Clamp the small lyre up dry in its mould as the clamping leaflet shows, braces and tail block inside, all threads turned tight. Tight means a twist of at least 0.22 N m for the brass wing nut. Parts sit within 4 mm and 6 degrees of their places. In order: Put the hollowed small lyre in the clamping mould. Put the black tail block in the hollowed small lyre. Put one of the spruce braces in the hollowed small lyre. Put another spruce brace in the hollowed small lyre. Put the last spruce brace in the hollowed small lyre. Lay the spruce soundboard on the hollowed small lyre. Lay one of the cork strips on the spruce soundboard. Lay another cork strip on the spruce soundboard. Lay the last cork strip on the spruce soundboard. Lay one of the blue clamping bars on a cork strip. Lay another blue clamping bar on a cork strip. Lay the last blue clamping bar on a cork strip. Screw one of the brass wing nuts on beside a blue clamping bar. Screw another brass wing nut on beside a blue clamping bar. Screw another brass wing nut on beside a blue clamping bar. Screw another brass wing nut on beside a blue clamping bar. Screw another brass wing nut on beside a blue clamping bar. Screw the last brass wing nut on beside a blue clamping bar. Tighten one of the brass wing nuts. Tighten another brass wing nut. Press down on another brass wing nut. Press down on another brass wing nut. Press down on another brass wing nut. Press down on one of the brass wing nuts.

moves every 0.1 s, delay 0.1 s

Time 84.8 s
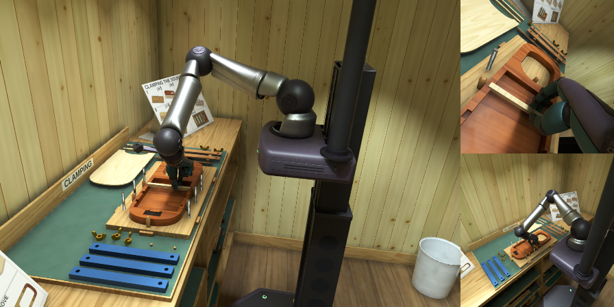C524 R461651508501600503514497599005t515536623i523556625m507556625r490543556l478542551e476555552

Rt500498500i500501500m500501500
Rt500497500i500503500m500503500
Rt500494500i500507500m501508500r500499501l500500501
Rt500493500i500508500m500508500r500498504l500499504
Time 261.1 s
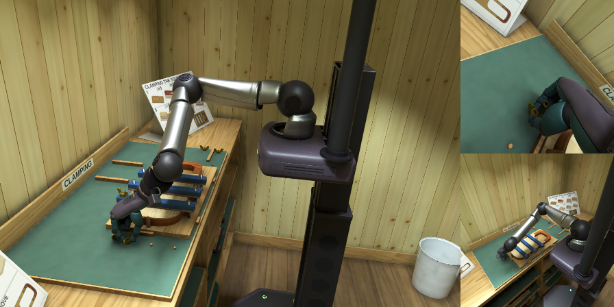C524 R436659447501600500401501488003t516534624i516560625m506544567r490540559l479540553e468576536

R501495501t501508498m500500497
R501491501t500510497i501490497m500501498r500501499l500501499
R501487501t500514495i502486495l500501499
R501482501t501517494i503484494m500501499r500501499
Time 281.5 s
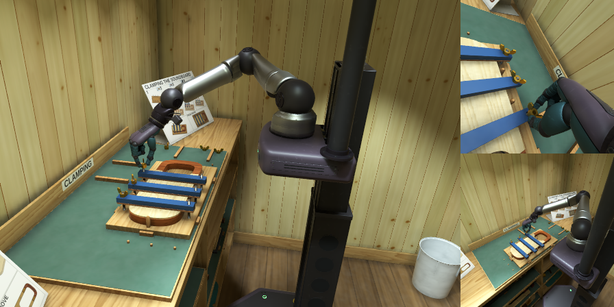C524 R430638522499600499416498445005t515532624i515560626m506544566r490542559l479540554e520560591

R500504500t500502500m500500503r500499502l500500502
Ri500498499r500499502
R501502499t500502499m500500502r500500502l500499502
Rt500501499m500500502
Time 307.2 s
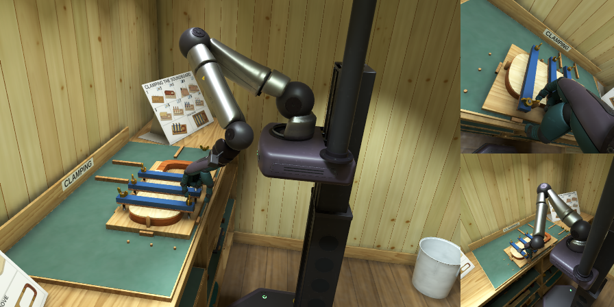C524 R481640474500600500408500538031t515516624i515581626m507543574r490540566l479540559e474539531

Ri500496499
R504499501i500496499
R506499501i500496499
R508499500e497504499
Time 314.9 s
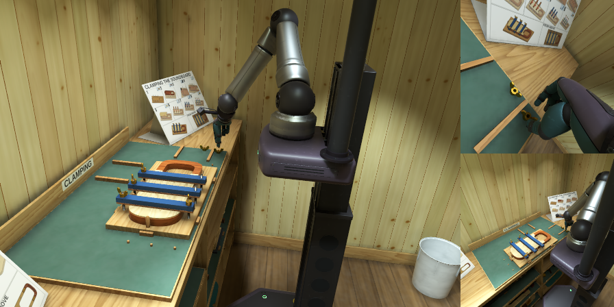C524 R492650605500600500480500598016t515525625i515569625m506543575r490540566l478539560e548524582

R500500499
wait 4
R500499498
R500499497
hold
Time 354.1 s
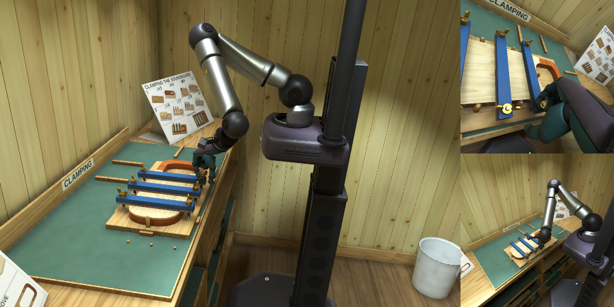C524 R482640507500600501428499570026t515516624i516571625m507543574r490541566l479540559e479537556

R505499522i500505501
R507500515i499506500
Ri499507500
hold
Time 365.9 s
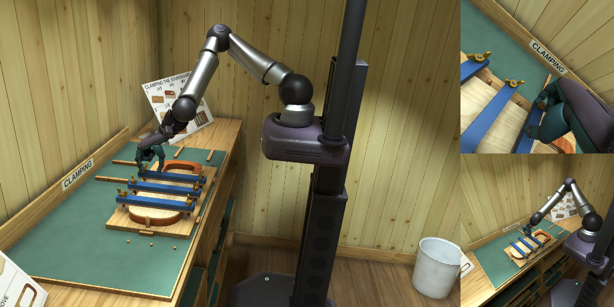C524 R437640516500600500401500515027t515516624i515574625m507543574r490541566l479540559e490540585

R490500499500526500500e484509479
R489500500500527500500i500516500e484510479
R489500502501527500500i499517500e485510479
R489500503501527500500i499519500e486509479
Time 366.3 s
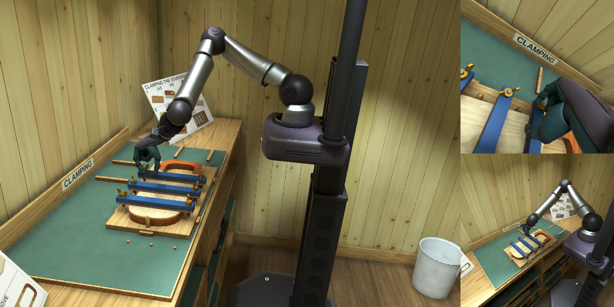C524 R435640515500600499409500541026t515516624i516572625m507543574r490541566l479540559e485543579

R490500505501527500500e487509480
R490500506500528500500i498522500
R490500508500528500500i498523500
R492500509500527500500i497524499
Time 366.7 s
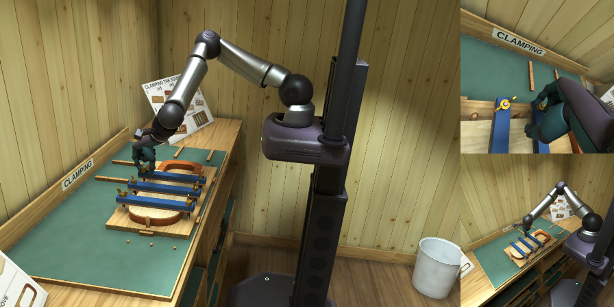C524 R433640514500600499424500565026t515516624i516571625m507543574r490541566l479540559e481545572

R494500512501520500500i497525499
R497500514i497526498
R500500516i496527498
R503500517501504500500i496528498
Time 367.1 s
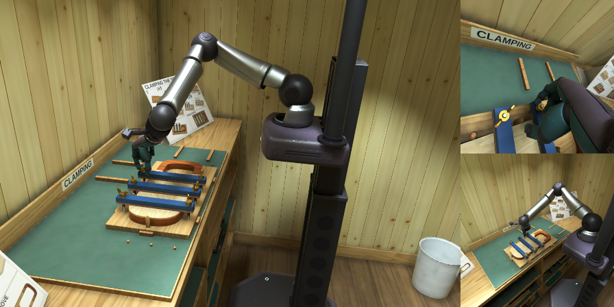C524 R432640515500600499435500576026t515516624i517572625m507543574r490541566l479540559e479546570

R504500518i495529498
R506500517i494530497
R501499501500500500500i493531497
Ri491531496
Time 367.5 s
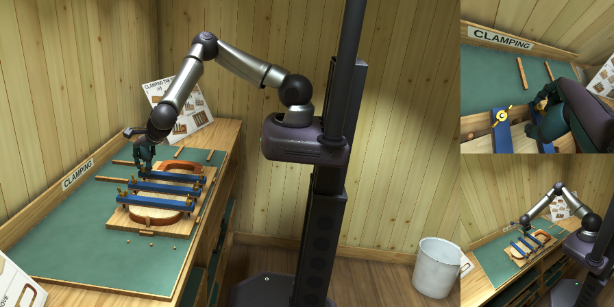C524 R432640515499600499434501576028t515516624i518575626m507543574r490541566l479540559e480545571

hold
Ri492526495
hold
Ri493524496
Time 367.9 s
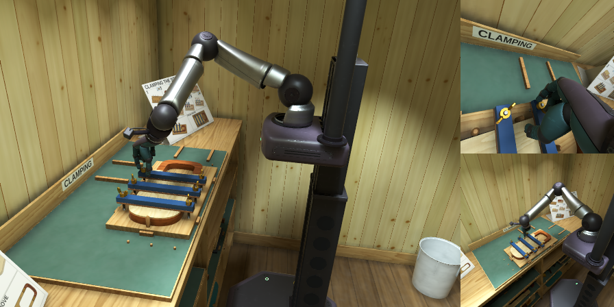C524 R432640514500600498434502575030t515516624i514580625m507543574r490541566l479540559e479545570

R498498508
R496498509i495522497
R495497508
R497494505i496521497
R499491502501498501500
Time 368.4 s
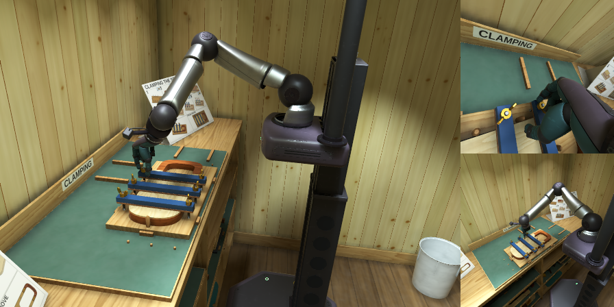C524 R432640514500600498434502575030t515516624i513580625m507543574r490541566l479540559e479545569

R500488501501489501500i497521498e505493506
R499487500501479501500i497518498e509490513
R499490499501470501500i498511498e511491518
R499493494501465501500i503487502e512491521
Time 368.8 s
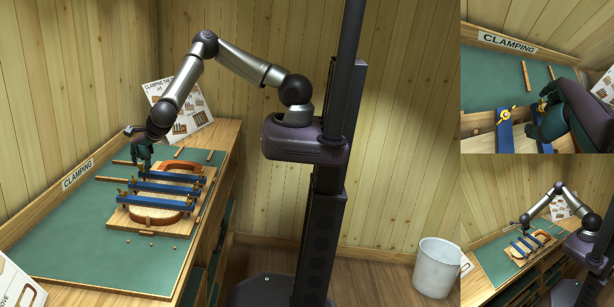C524 R431637514500600498425501566040t515516624i511599623m507543574r490541566l479540559e482543573

R499496492500462501500i504480502e513493523
R498497493500461501500i503482501e514495524
R499497493500461501500e515496526
R499498493500461501500
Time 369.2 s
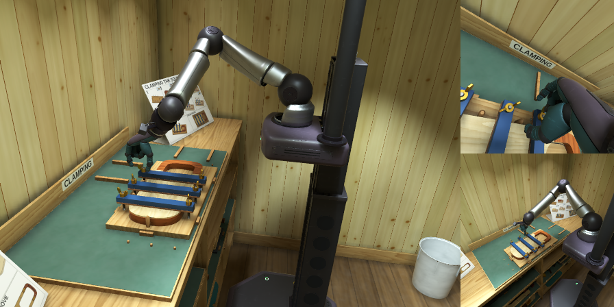C524 R430635511500600499405500531030t515516624i515579625m507543574r490541566l479540559e486541579

R499498493500461501500
R498498493500461501500
R498498494500460501500
R498498494500461500500e510500515
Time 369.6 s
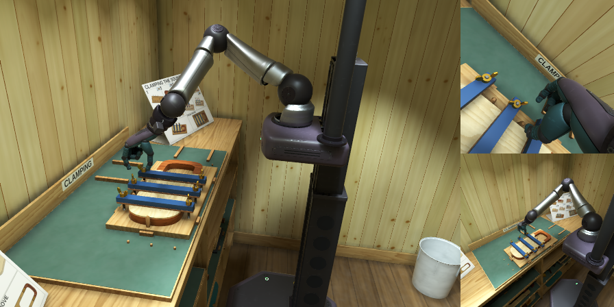C524 R429635509500600499401500489029t515516624i515578625m507543574r490541566l479540559e490539585

R498499494500462500500e508499511
R498499495499468501500e505500507
R498499496499479501500
hold
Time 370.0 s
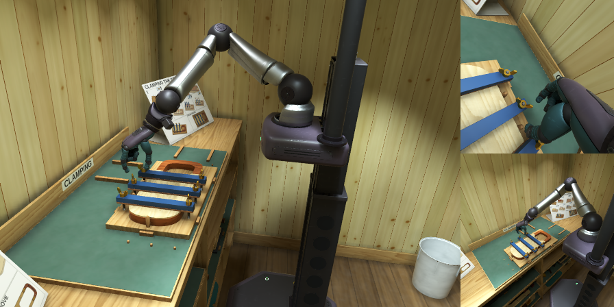C524 R428635507500600499413500452029t515516624i515578625m507543574r490541566l479540559e492539588

hold
hold
hold
hold
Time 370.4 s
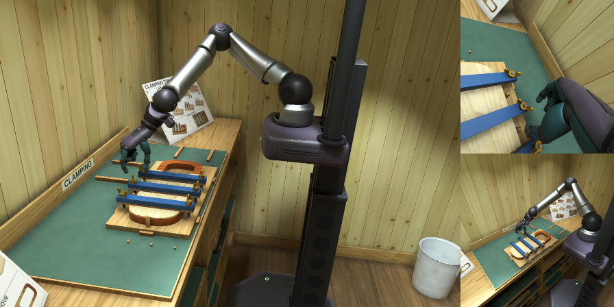C524 R428635506500600499415499447029t515516624i515578625m507543574r490541566l479540559e493539588

hold
hold
R502500499
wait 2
R501499500
hold
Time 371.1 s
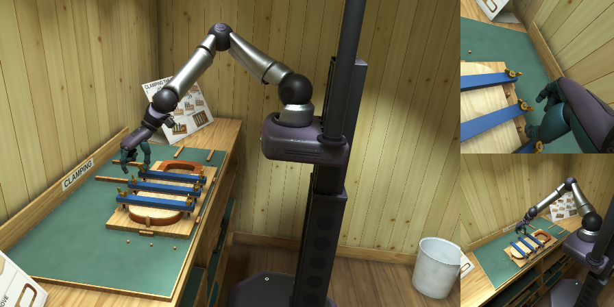C524 R428635506500600499415499447029t515516624i515578625m507543574r490541566l479540559e492539588

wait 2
R502501499
R502503498500499500500
R503505497
R503506497501499500500
R503506497501499500500
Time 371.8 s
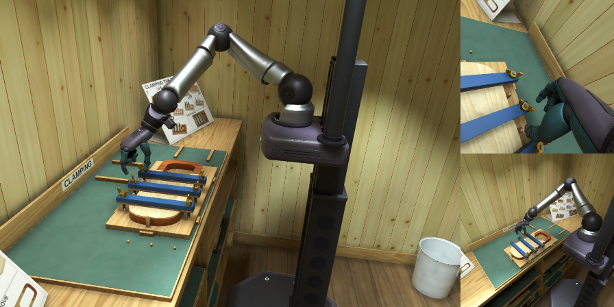C524 R428636506500600499416499446029t515516624i515578625m507543574r490541566l479540559e492540587

R503506498
R502506500
R501506503
R501505505
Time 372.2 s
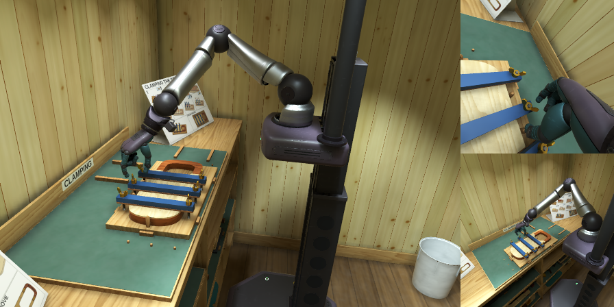C524 R429638505500600500416500445029t515516624i515578625m507543574r490541566l479540559e491541587

R502503506
R503502507
R504501507
R505500507
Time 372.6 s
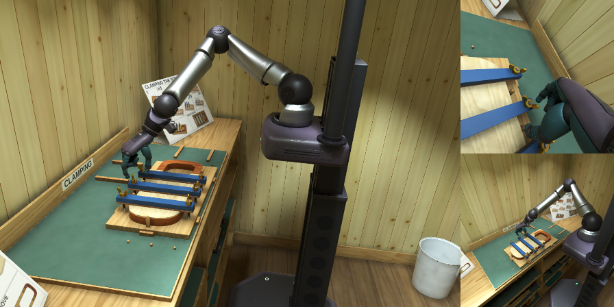C524 R429640507500600500416500446029t515516624i515578625m507543574r490541566l479540559e491541588

R506499506500503500500
R507499504500510500500
R508499502500516500500
R508500500500520500500e496510502
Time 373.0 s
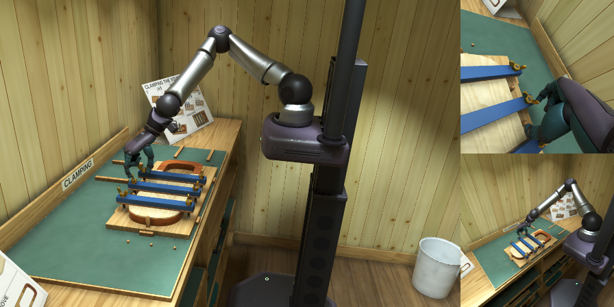C524 R431640508500600500413500450030t515516624i515580625m507543574r490541566l479540559e492541589

R509499500500521501500i501496500
R509499499500521501500i501494500
R509499499500520500500i501492500
R509500498500520500500i500489500
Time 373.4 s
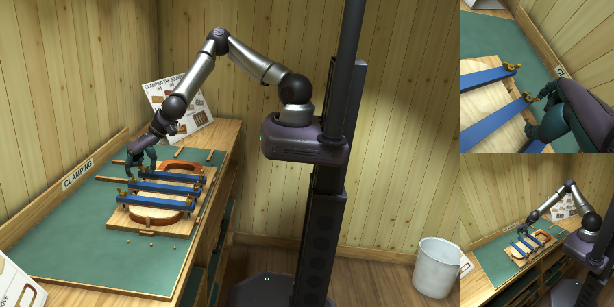C524 R433640507499600500405499470033t515516624i516584625m507543574r490541566l479540559e490544589

R510500498500519500500i500488500
R509500497500518500500i500489500
R509500496500518500500
R509500495500518500500i500490499
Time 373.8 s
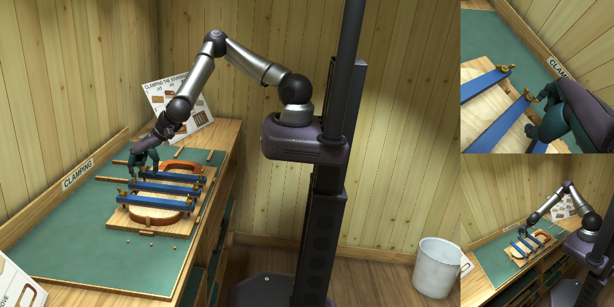C524 R435640507499600499400499490030t515516624i515579626m507543574r490541566l479540559e488545585

R509500494500518500500
R508500494500518499500
R508499493500518499500
R507499493501517499500i501492499e488507480
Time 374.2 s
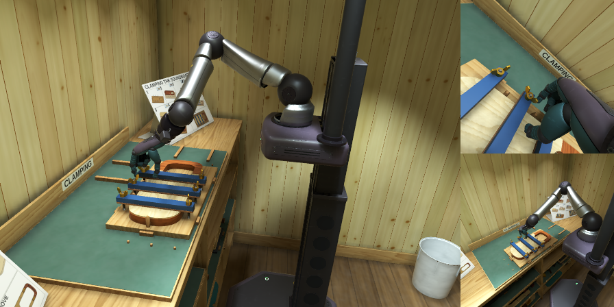C524 R436640505499600499400499510029t515516624i514577626m507543574r490541566l479540559e484546580

R507499492501517500500
R506500492500516500500
R506499492500516500500
R505499492500516500500i501493499
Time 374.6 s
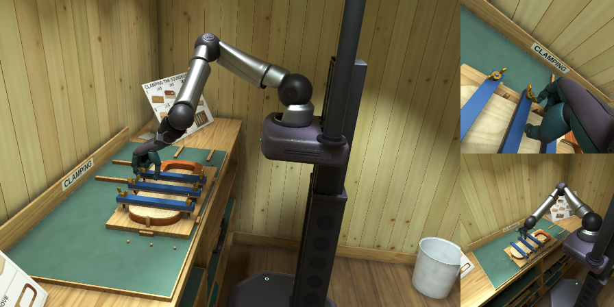C524 R437640503499600500404499528029t515516624i514576626m507543574r490541566l479540559e481548574

R505499491500516500500
R504500490500515499500i502494498
R504500490500515499500
R504499490500515499500
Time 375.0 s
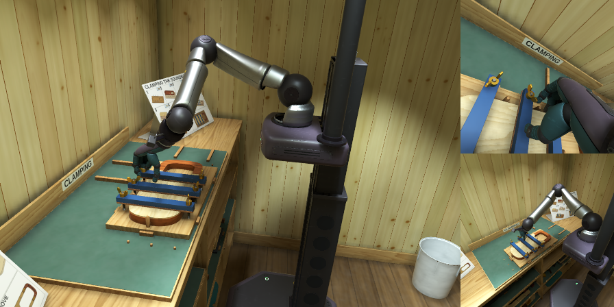C524 R438640501499600500410499544029t515516624i515577625m507543574r490541566l479540559e478549568

R503499490500515500500e492508481
R502499490500514500500i501493500e492510481
R501499489500514500500
R501499489499514500500
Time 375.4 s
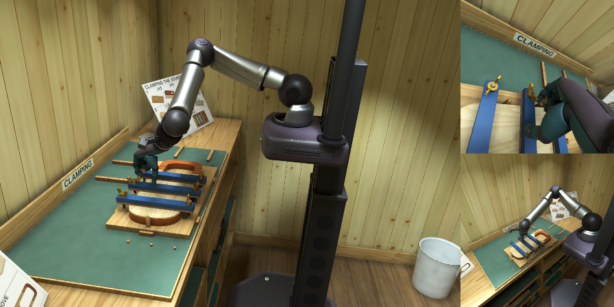C524 R438640499500600500419499559030t515516624i514579625m507543574r490541566l479540559e475551563

R500499489499514500500i502491500
R499499489499514500500
R499499489500514500500i503489499
R499499488500512500500
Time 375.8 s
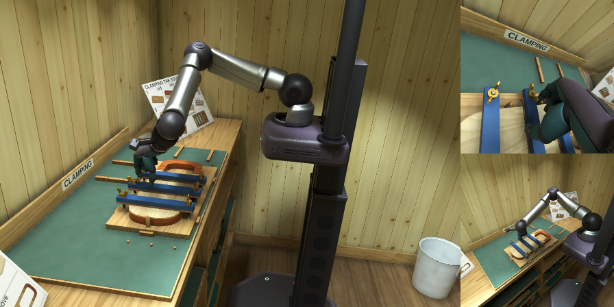C524 R438640497499600500430499571030t515516624i514580625m507543574r490541566l479540559e473553557

R499499488499508500500i503488499
R498499487499504500500
R498499488i504487499
R496499488
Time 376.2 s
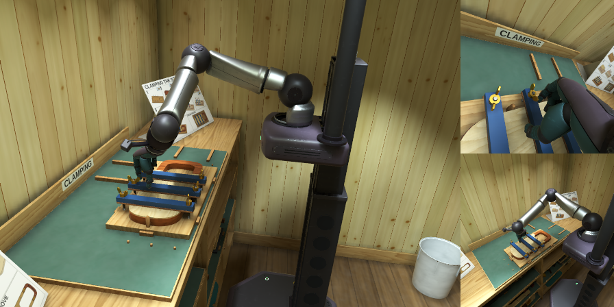C524 R437640495499600501438499578030t515516624i513580625m507543574r490541566l479540559e472554553

R495499488e498506493
R494499488i505486499
R493499488i505485498
R491499488
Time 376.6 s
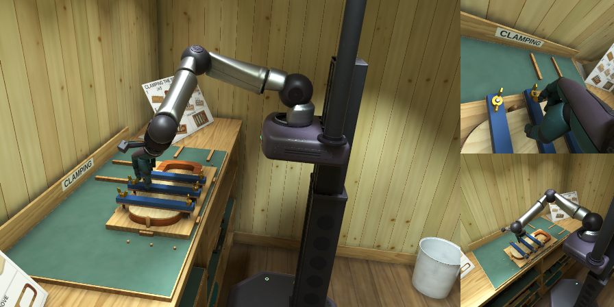C524 R436640493500600501439499579030t515516624i513579625m507543574r490541566l479540559e472556552

R500500499500500500500i506485498
hold
hold
hold
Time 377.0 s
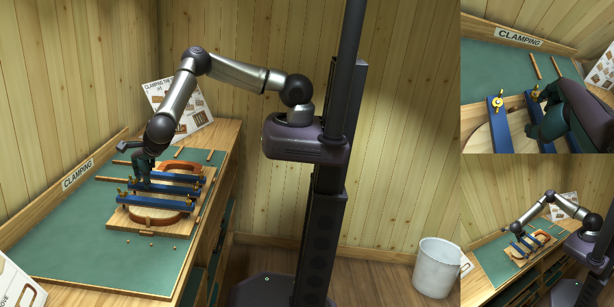C524 R436640494500600502440499580028t515516624i515575625m507543574r490541566l479540559e472556552

Ri504489499
hold
Ri503490499
R501499496i503491499
R503497498
R503495501i502492499
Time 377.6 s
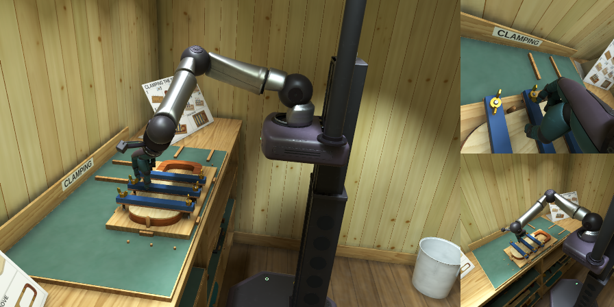C524 R436640494500600502440498580028t515516624i517574625m507543574r490541566l479540559e472555552

R502492504i502493499
R501489503499491500500
R500487499500481500500i501496499e505489515
R499489495500471500500i501498500e506488519
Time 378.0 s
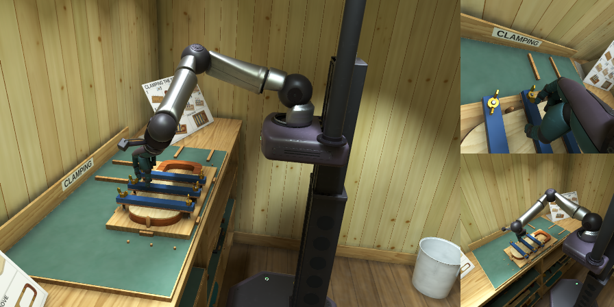C524 R436638495500600501437499578026t515516624i518571625m507543574r490541566l479540559e473553555

R499493492500464499500i500500501e507489522
R498494489499460500500i500501500e508489524
R497494486499457500500i501501500e509490525
R496494484499456501500i503502500e510491527
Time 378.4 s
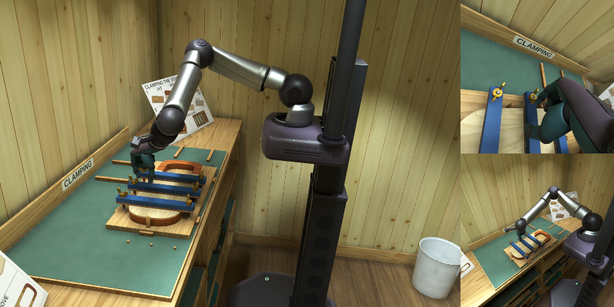C524 R437637495502600502414500551027t515516624i514573625m507543574r490541566l479540559e476550563

R494493480498455501500i503502500e511491527
R494494476498454501500i503504500e510496527
R498499485500456500500i500503500
R500498491499456500500i499502500
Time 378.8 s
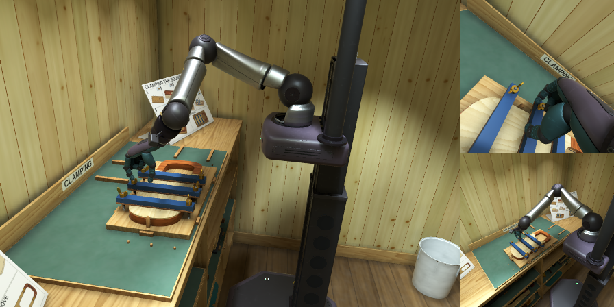C524 R435636489501600502400501507028t515516624i517575625m507543574r490541566l479540559e479548570

R501497493499457500500
R500498492499458500500i499501500
R500499491499460500500e508501519
R499500493499470500500
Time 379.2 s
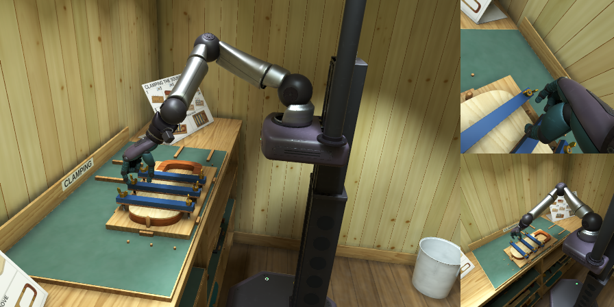C524 R435635487501600502407501462029t515516624i515577625m507543574r490541566l479540559e482547577

hold
R500499499
hold
hold
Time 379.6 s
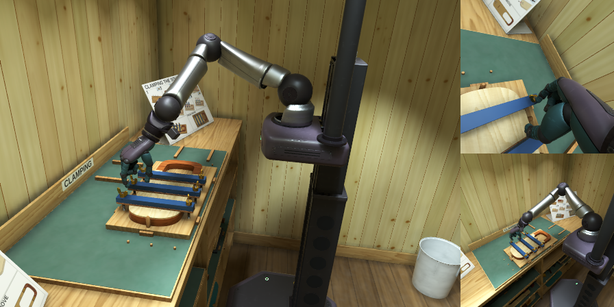C524 R434635485500600501417501444029t515516624i515577625m507543574r490541566l479540559e483548579

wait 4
R501499502
hold
hold
hold
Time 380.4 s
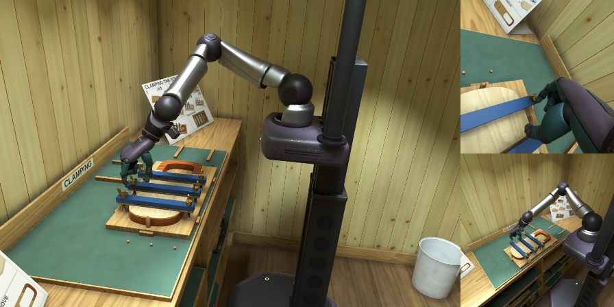C524 R434635486500600501417501444029t515516624i515577625m507543574r490541566l479540559e483548579

hold
R502500501
R502502502
R502504503
R501506503499501501500
R502506503
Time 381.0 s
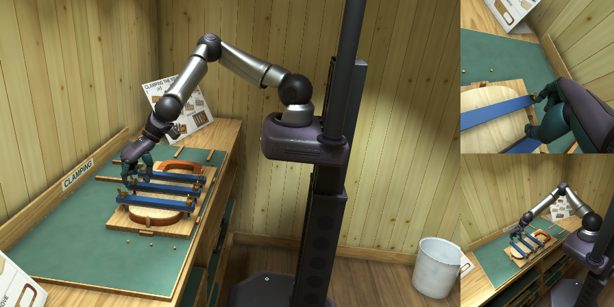C524 R434636486500600501417501444029t515516624i515577625m507543574r490541566l479540559e483548580

R502506502
R503506500
R503506498
R504505497
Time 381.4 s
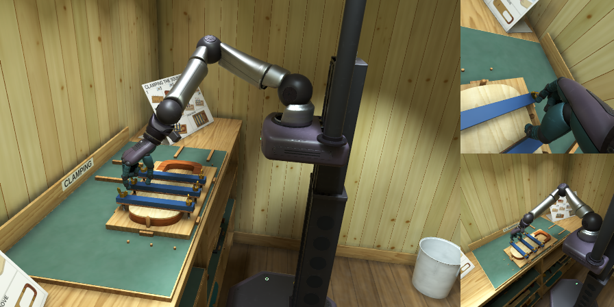C524 R435639486500600500417500445029t515516624i515577625m507543574r490541566l479540559e483550580

R504503496
R504502495
R504500494
R503500493500503500500
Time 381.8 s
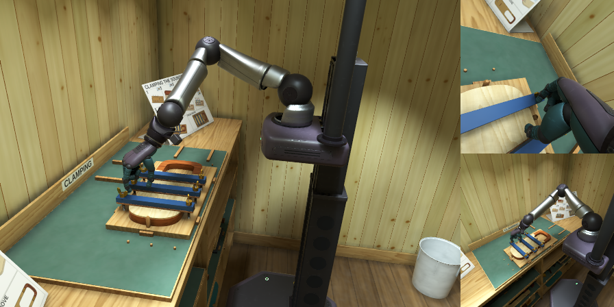C524 R436640485500600500417500445029t515516624i515577625m507543574r490541566l479540559e482551579

R502499493499507500500
R502499492499511500500
R502499491499513500500
R502499491500514500500
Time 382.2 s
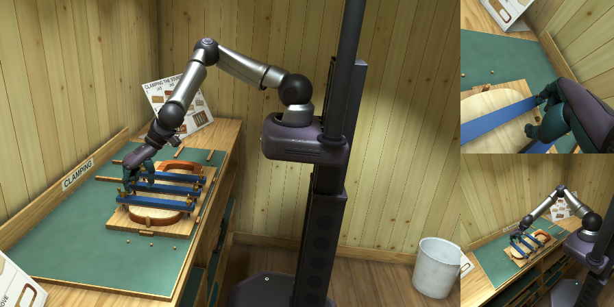C524 R436640483500600500412500453028t515516624i515574625m507543574r490541566l479540559e480551576

R502499490500515500500i501504500
R501499490500515500500i501505501e492506483
R500499490500515500500e492506483
R500499491500515500500i501505501e492506482
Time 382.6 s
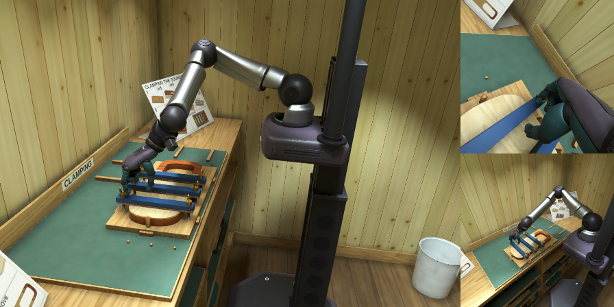C524 R436640480500600500405500468028t515516624i515575625m507543574r490541566l479540559e478553571

R499500491500515500500i501505500e492505480
R499500491500516500500i501506500e493503480
R498500491500516500500e493504478
R497500492500516500500i501507500e493506477
